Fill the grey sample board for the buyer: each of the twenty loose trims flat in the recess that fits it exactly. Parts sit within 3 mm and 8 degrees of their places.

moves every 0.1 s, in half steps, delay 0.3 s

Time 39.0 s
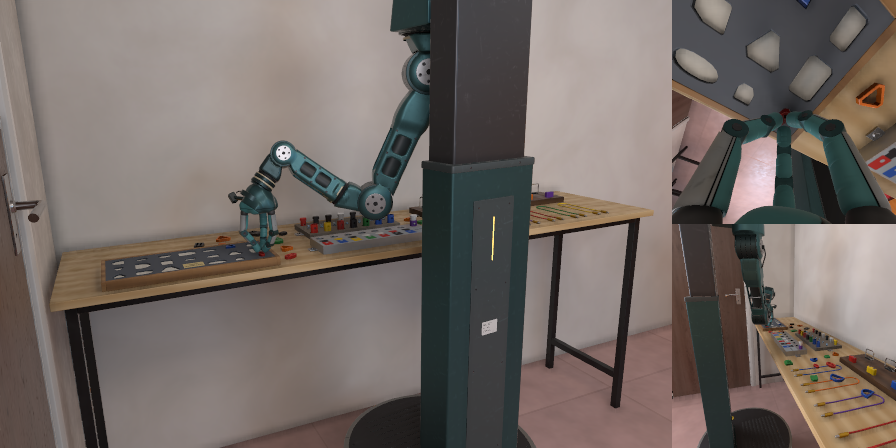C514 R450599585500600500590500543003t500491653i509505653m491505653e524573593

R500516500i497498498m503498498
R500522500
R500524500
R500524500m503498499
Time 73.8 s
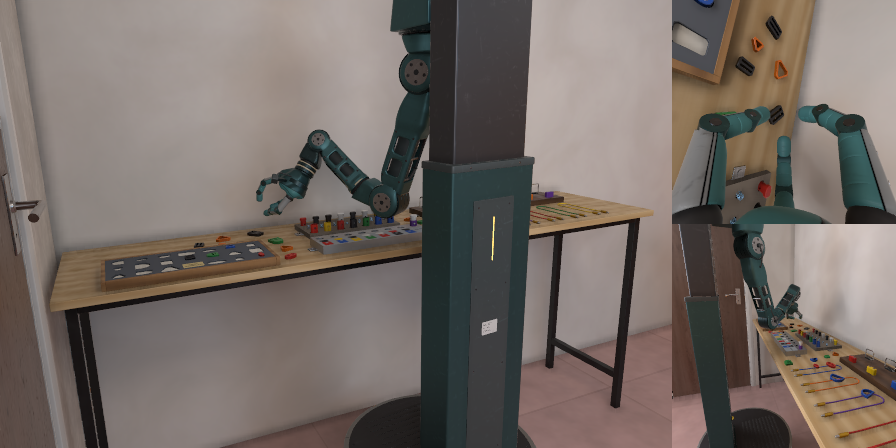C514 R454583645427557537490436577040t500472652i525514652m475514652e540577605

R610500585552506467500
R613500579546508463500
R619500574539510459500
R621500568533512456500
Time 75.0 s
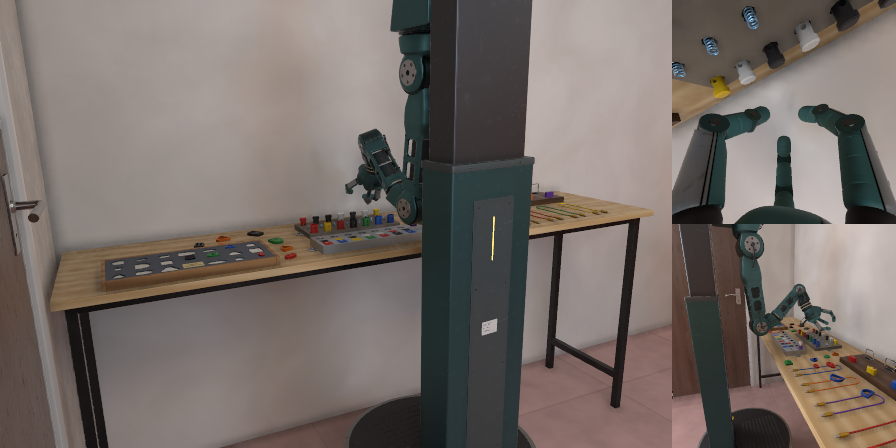C514 R527582689473554580427435520040t500472652i525514652m475514652e554579599

R636516501460492446500
R632520493451486451500
R621526484441480462500
R611530477434474472500
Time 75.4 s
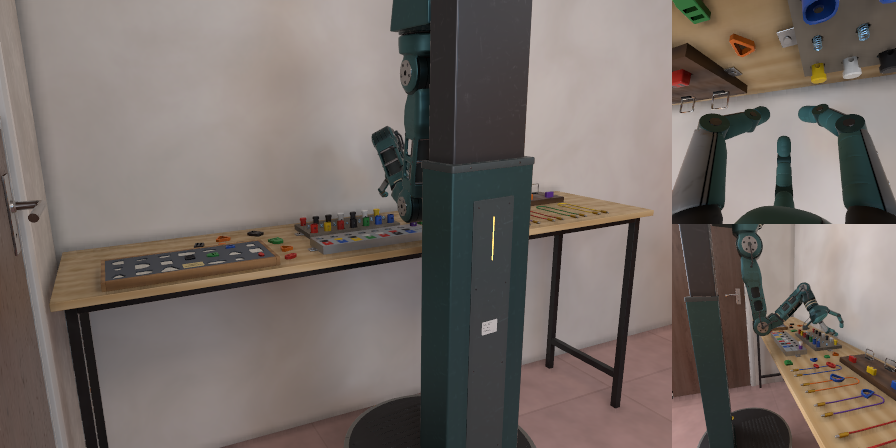C514 R555584691496571571408470525040t500472652i525514652m475514652e554578605

R598534472431468484500
R586538470434466496500
R562544472444470504500
R541546477458478507500
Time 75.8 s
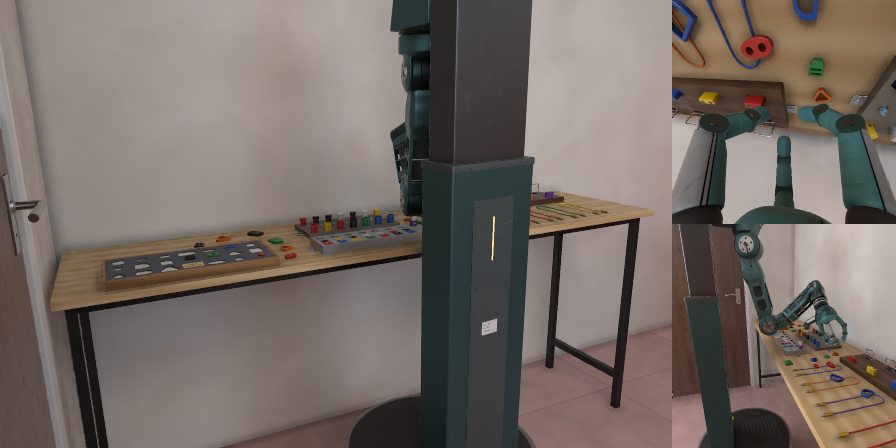C514 R579590686507593536401502514040t500472652i525514652m475514652e558576616

R519530487478488505500
hold
hold
R498500500
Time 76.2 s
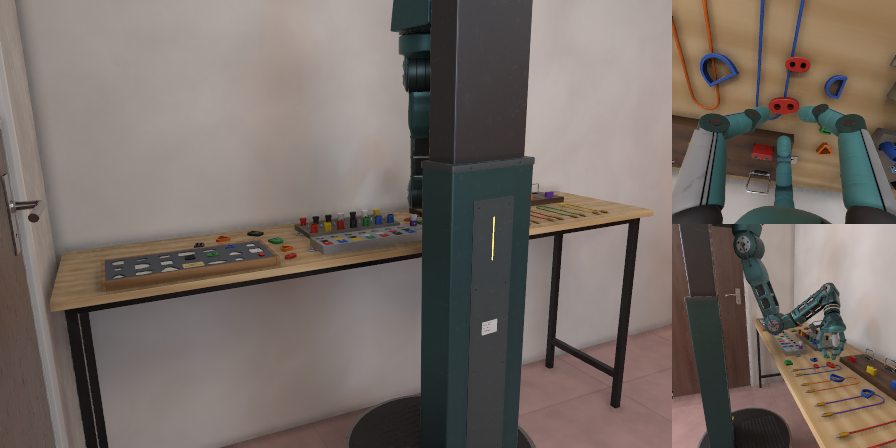C514 R591600680500600501400500494040t500472652i525514652m475514652e562574622

hold
hold
R500520500
R500536500
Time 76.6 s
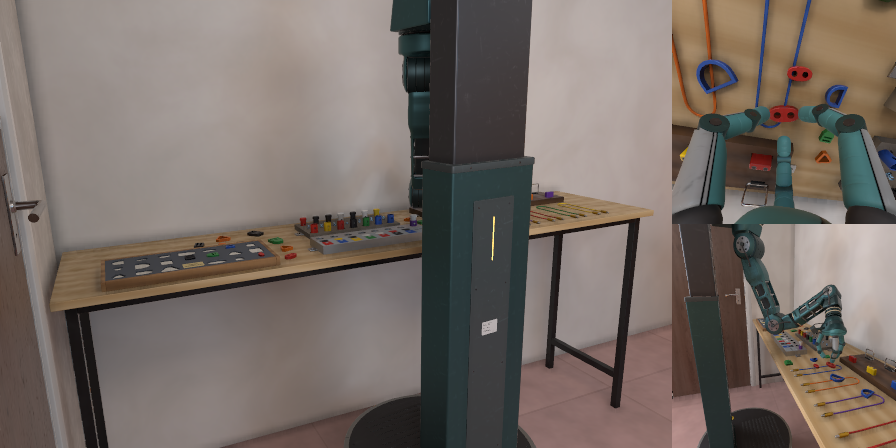C514 R591600680499600500400499493040t500472652i525514652m475514652e562574621

R500538498
R500526500
R500514500
hold
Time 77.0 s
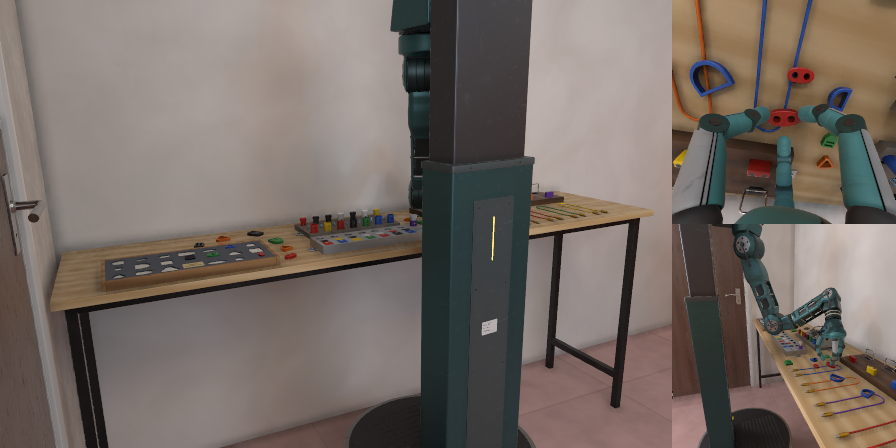C514 R591605680500600500400500493040t500472652i525514652m475514652e562575619

hold
Rt500504500i496498500m504498500
hold
R500502500
Rt500504500i496498500m504498500
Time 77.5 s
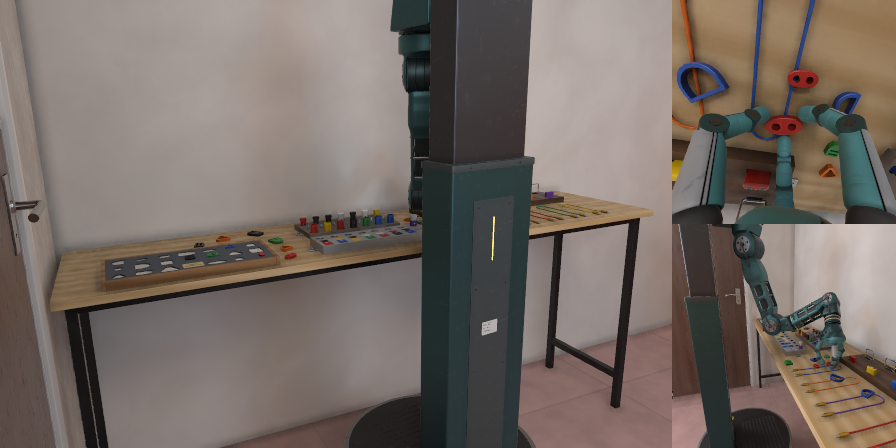C514 R591607679500600500400500493040t500472652i525514652m476514652e562575619

Ri496498500m504498500
Rt500504500
Rt500500499i499499499m502499499
hold
R500500500
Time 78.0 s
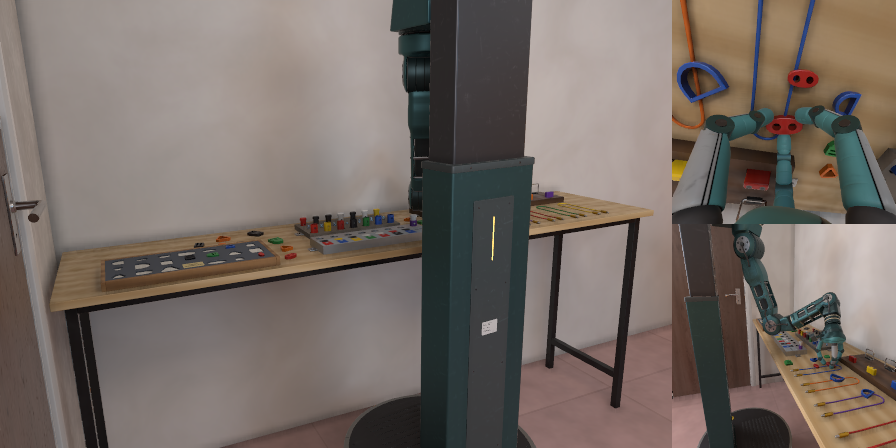C514 R591607680499600501400500493030t500478652i520512653m479512653e562575618

R500494500t500501500i499500500
R498478500500498498500
R494456498
R469442488506488498500
R432438476512474495500
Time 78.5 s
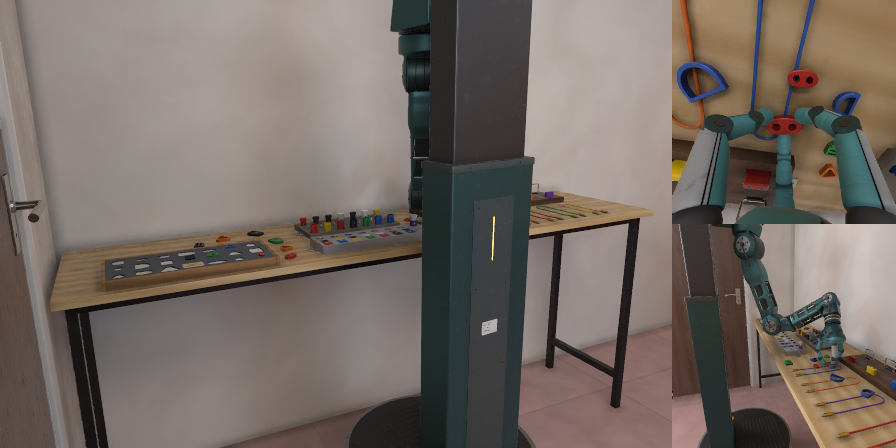C514 R591606680500600500400500493031t500477652i521512652m479512652e562575619

R399448462514460495500
R383464455512450497500
R377480454508442497500
R373490454504438500500
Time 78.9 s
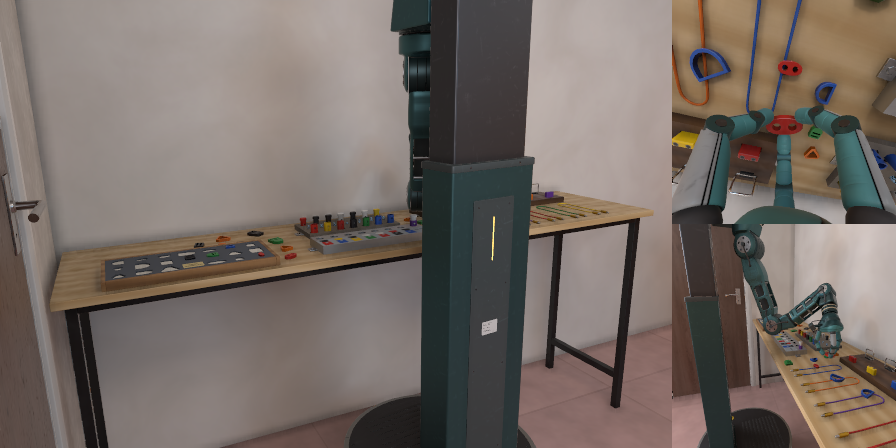C514 R582595677502600506402503481031t500477652i521512652m479512652e558576614

R375496452500436500500
R374500450498434500500
R374500448498430500500
R374500446498428500500
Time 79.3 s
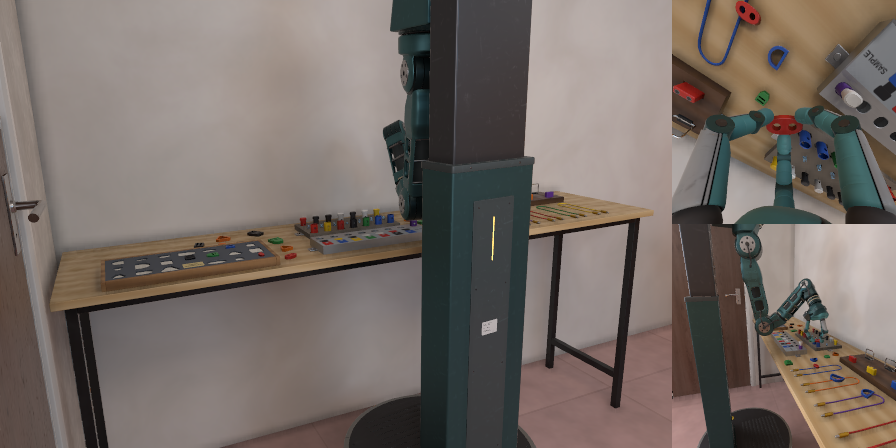C514 R556590667500599512418507443031t500477652i521512652m479512652e554579602

R376502444498426500500
R376502444498426500500
R378502440498428500500
R378502436498428498500
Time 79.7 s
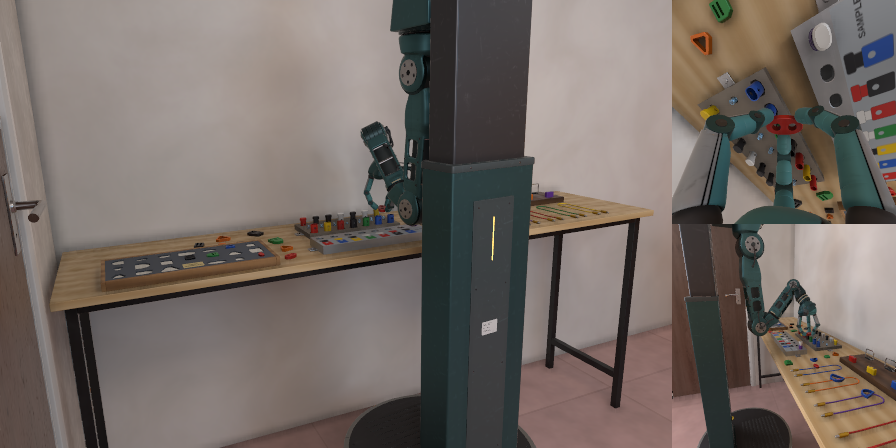C514 R530590656497599510455508411031t500477652i521512652m479512652e554579596

R379500434498430498500
R381500432498432500500
R383500427498434500500
R385502423498438498500
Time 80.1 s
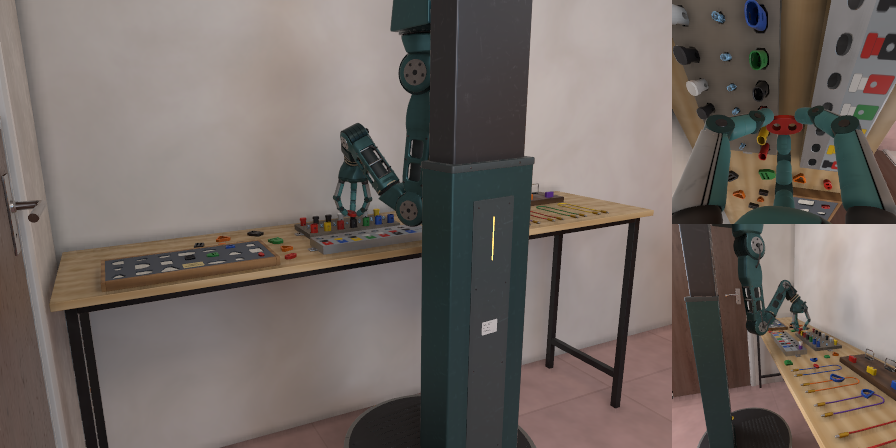C514 R506590644494600507504508400031t500477652i521512652m479512652e550579596

R387500421498440498500
R389500419498442498500
R390500415498446498500
R392502413498448498500
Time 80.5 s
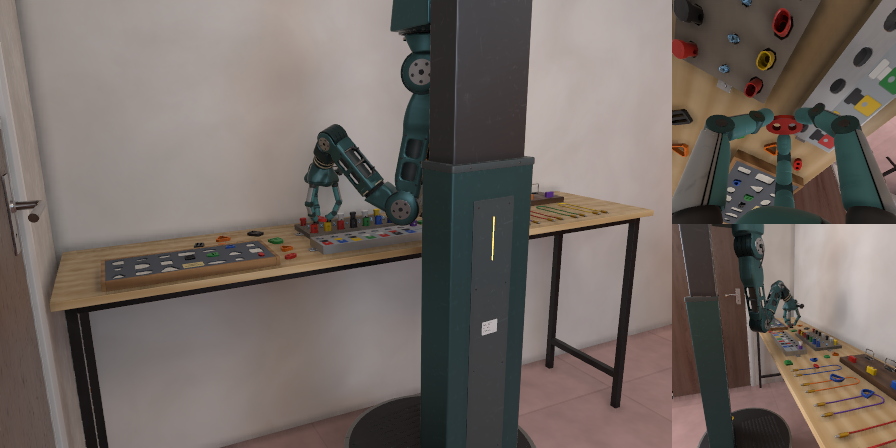C514 R482590628494600504548506412031t500477652i521512652m479512652e540577597

R396500411498450498500
R398500408500452498500
R398500406500454498500
R398502406498458498500
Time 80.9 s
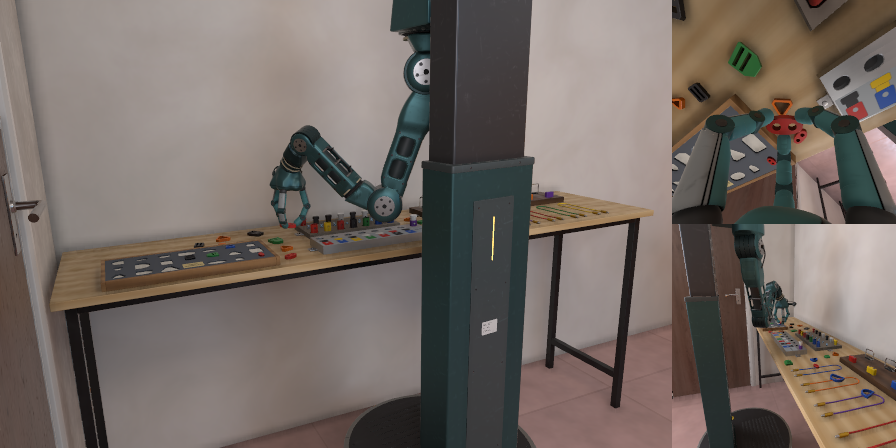C514 R460591611496600501577504437031t500477652i521512652m479512652e527574594

R400504406498460498500
R404508406500462498500
R416512415500466498500
R433518432498474498500
